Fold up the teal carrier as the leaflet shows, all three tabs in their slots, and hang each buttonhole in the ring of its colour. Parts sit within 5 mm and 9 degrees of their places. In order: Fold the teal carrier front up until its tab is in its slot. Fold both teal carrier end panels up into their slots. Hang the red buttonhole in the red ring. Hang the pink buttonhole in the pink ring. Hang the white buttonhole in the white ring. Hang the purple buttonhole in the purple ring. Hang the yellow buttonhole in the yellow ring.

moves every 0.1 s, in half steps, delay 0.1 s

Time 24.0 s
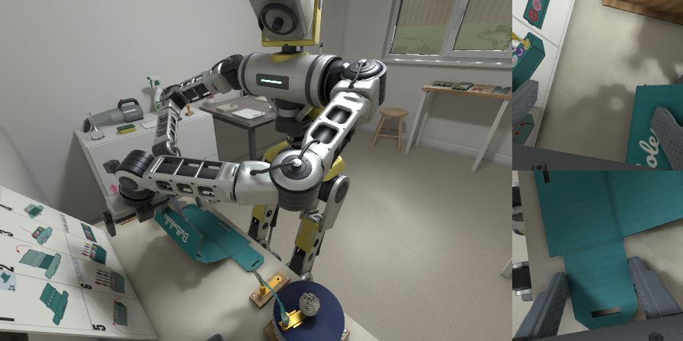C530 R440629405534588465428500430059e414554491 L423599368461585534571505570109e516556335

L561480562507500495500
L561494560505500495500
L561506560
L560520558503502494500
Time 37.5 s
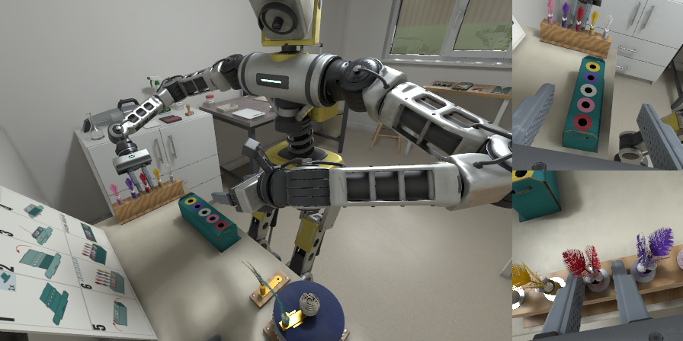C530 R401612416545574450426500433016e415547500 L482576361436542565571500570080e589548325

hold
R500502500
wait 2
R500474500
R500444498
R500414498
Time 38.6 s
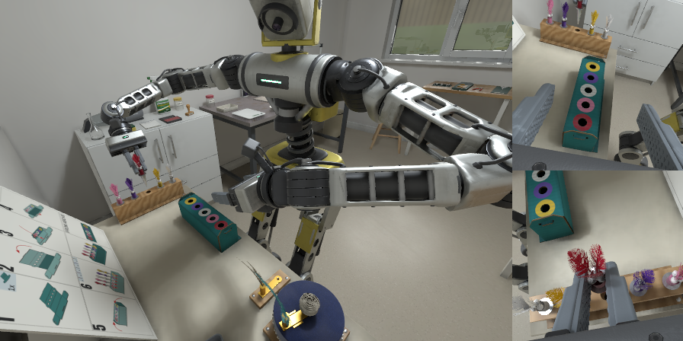C530 R405592414545574451426500433015e415540502 L482576361436542565571500570080e589549325

R584496447
R595500448500498500500
R599500451
R601500453500498500500
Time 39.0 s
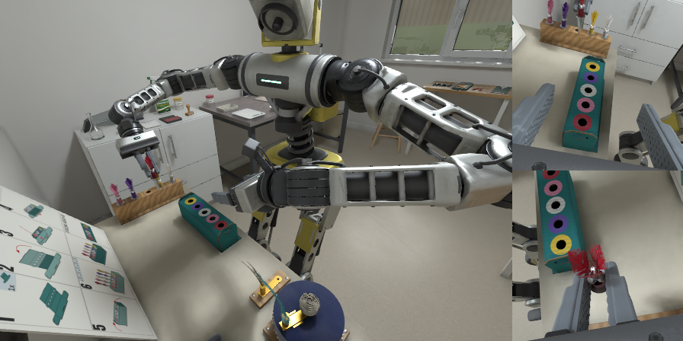C530 R423591402545575452427500432015e413542498 L482576361436542565571500570080e589549325

R601500453
R601498453500498500500
R599498453e487512445
R583498461498498498500e488506445
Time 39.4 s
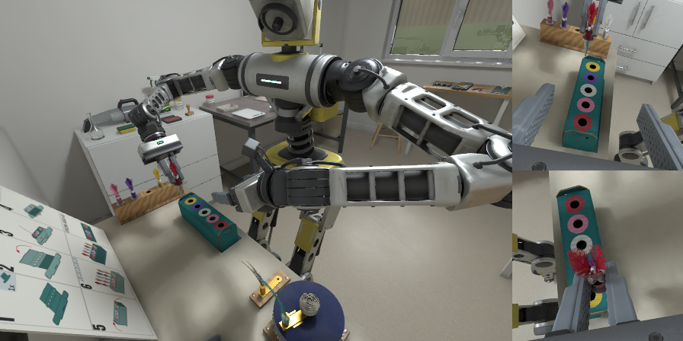C530 R444591392546575452428500431015e410545488 L482576361436542565571500570080e589548325

R561498471e493506456
R531500485500498500500e498510475
R509500495e499504492
hold
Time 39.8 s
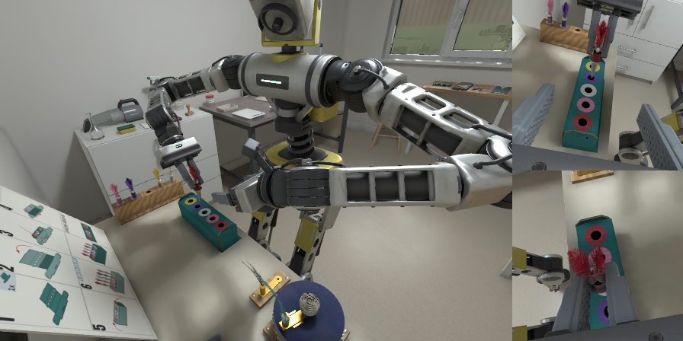C530 R455591387547575453429500430015e409547482 L482576361436542565571500570080e589549325

hold
R517500482
R536500463
R556500444
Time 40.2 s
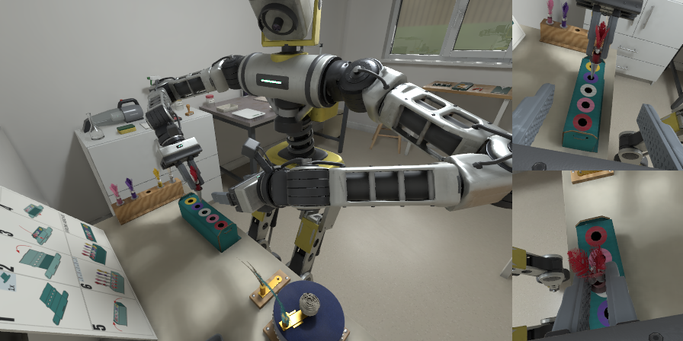C530 R458591384547574453429500430015e409548477 L482576361436542565571500570080e589549325

R565504435
R558522444
R539542462
R519558483
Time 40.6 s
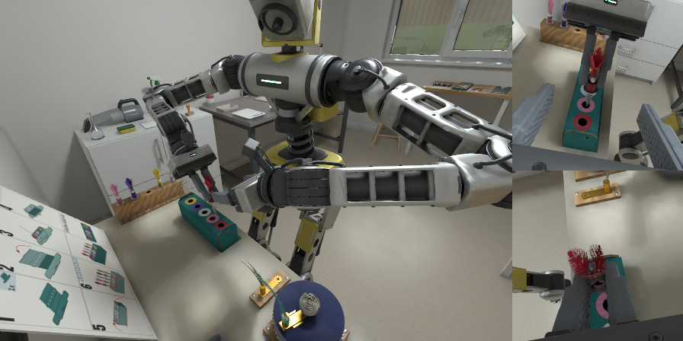C530 R470594372547575453429500429015e411553461 L482576361436542565571500570080e589549325

R505566495
R500564500
R500552502e508518503
R500532502e504508501
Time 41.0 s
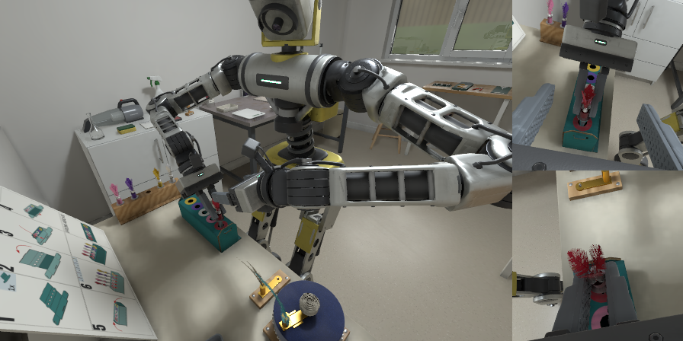C530 R471608371547575453429500429015e413559461 L482576361436542565571500570080e589548325

R498516500500502500513
R500508500
R500504500500500500500
hold
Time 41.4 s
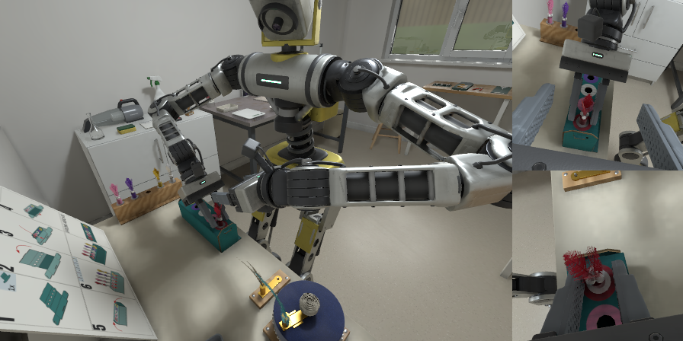C530 R471611371547574452429500430028e413559461 L482576361436542565571500570080e589549325

hold
hold
hold
R488480512
R472462524
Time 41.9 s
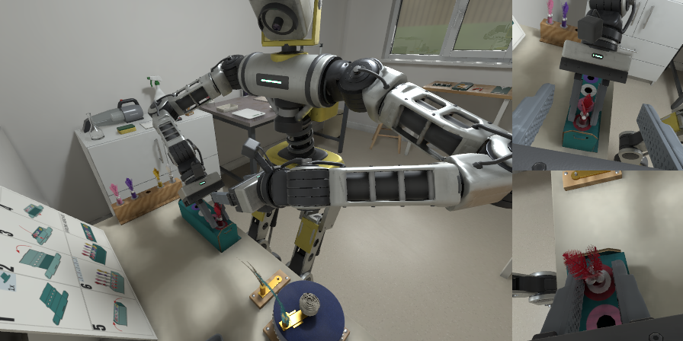C530 R470610372547575453429500430028e413559462 L482576361436542565571500570080e589549325

R446456532
R424462534
R408470532
R401480527500502500500
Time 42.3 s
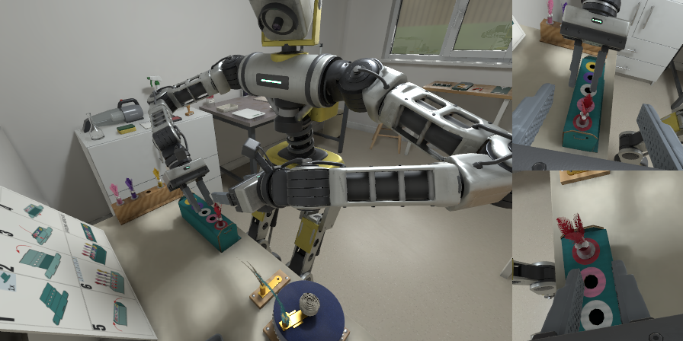C530 R455601379547574452429500430028e410552474 L482576361436542565571500570080e589549325

R399484524
R399484524
R401482527
R399484526500502500500
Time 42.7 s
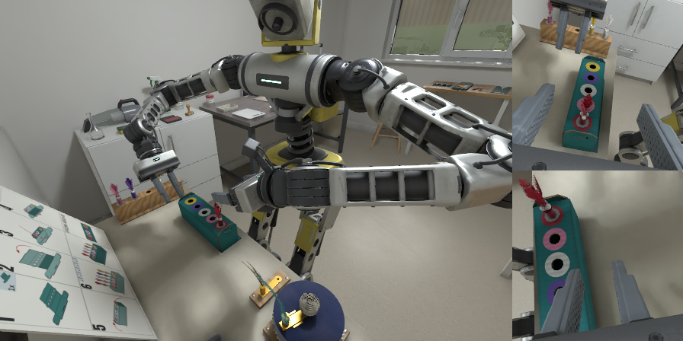C530 R434598384546574452428500431028e410548483 L482576361436542565571500570080e589549325

R399484524
R399484524
R399482524500502500500
R401484527e496484497
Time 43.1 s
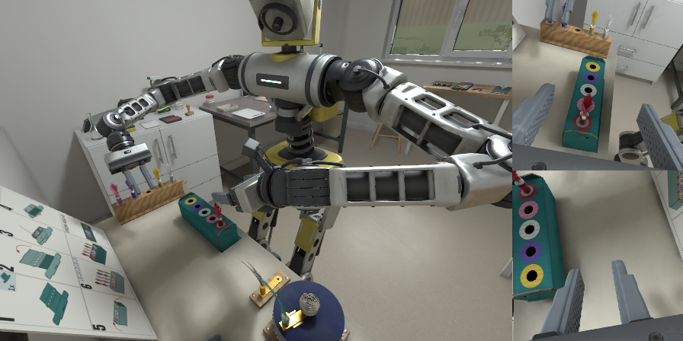C530 R412594390546574451427500432028e410546485 L482576361436542565571500570080e589549325

R400486529
R402488533
R408494544502502500500
R416500553
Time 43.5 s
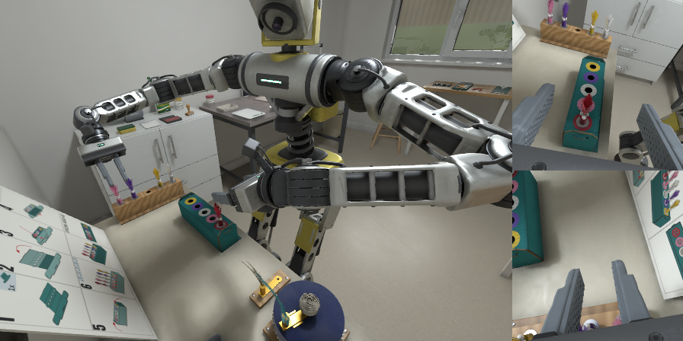C530 R391591398546574451427501432028e409544482 L482576361436542565571500570080e589548325

R433504550 L500500500
R453506539500500502500
R476506523
hold
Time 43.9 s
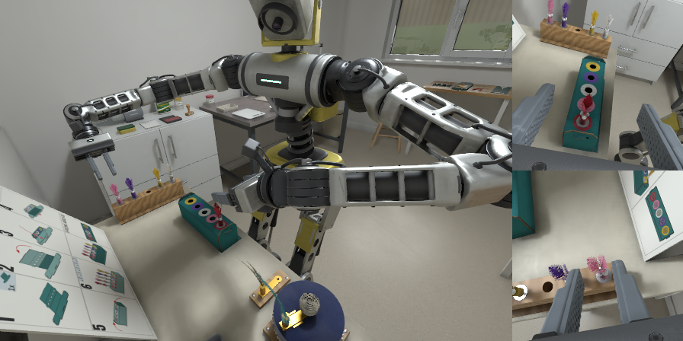C530 R380592406545574451426500432028e409544482 L482576361436542565571500570080e589548325

hold
R500500500
R500504500
R500524500
R502550498
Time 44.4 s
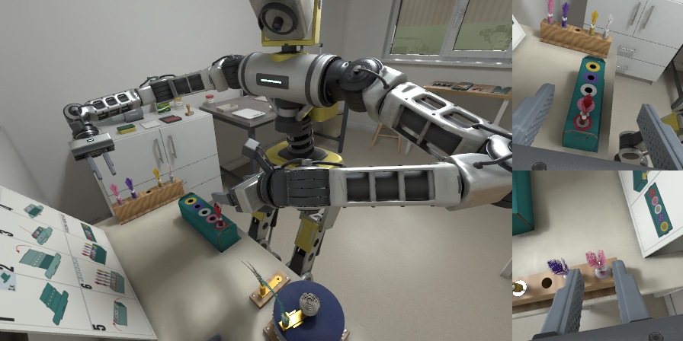C530 R380593407545575451426500432028e409545481 L482576361436542565571500570080e589548325

R509570491
R517576484
R520564479
R520546477
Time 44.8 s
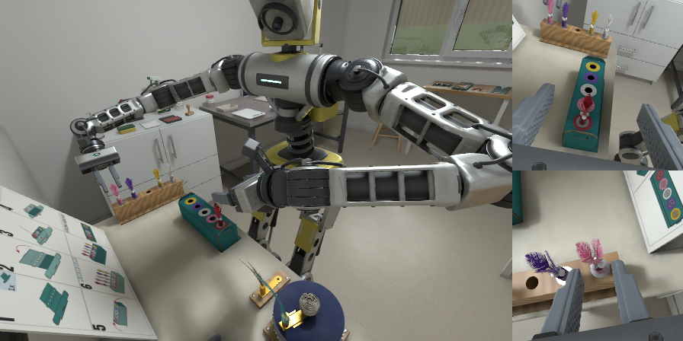C530 R382608404545574451426500432028e410551478 L482576361436542565571500570080e589548325

R515526484
R509512491500500500484
R503504496
hold
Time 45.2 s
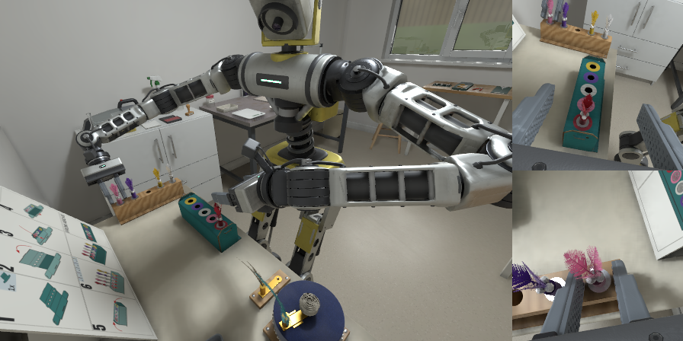C530 R385613401545574451426500432015e410553477 L482576361436542565571500570080e589548325

R500502500
hold
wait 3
R500478500
R500450500
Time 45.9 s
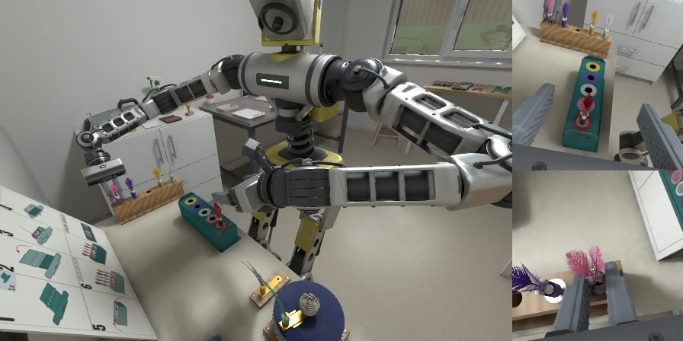C530 R385611401545574451426500432015e410552477 L482576361436542565571500570080e589548325

R500418498
R505408497
R515424484
R531452473
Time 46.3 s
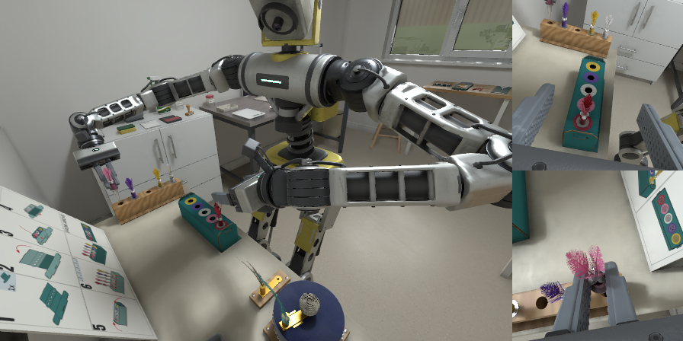C530 R387594400545575451426500433015e409546481 L482576361436542565571500570080e589548325

R556476466e498486510
R575492472
R592500482500498500500
R600502494
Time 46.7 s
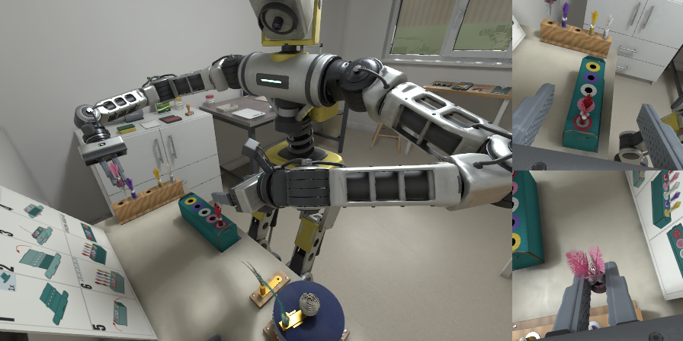C530 R402591394545575451427500432015e409544485 L482576361436542565571500570080e589548325

R603500500
R603498500500498498500
R603498500
R603500500500496500500
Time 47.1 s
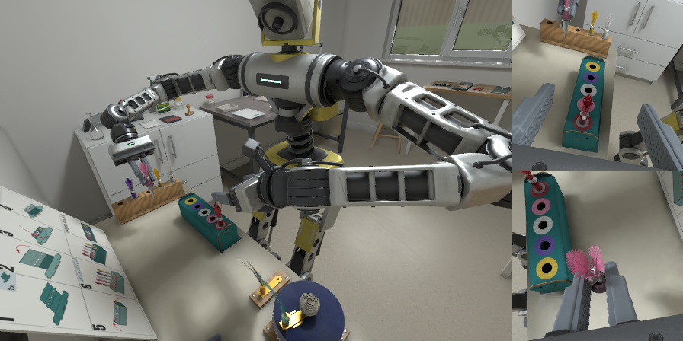C530 R424591394546575452427500431015e411544491 L482576361436542565571500570080e589548325

R603500500
R601498500
R583498499498498498500
R561500500
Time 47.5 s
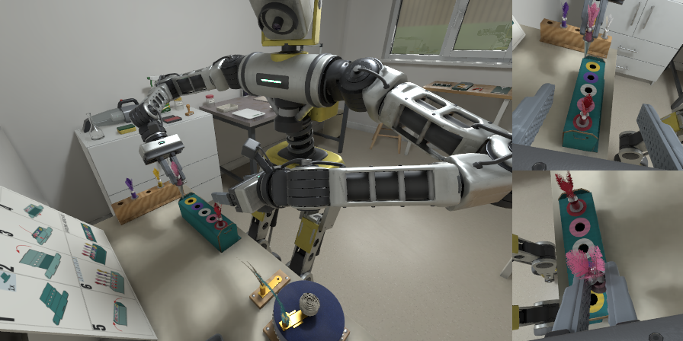C530 R445591393546575452428500430015e411544491 L482576361436542565571500570080e589548325

R532500501
hold
R500500500
hold
R503500496
